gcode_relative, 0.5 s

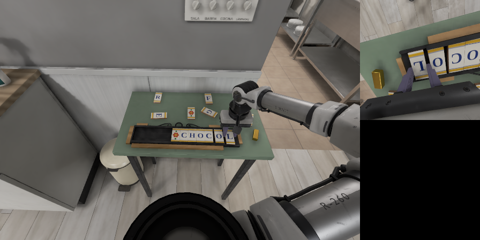R 667 -169 22, 0 0 -100, -5 100 0, 34. Camera 246 6 594, 64 5 -77, 8 -100 0

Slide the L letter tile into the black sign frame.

G91 G1 X-1.7 Y32.9 Z1.3 A0.0 B-0.2 C0.0 S48.7
